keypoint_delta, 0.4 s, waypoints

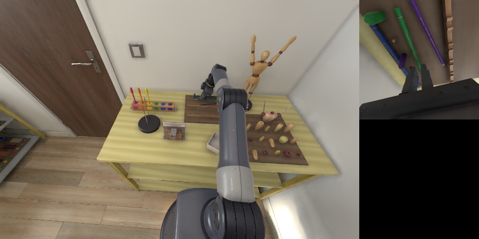R 157 622 728, -29 95 12, -10 9 -99, 12. Base. Head 4 50. Camera 662, 0 77 64, 100 0 0

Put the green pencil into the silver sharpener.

R500521502 B500500500 E500499
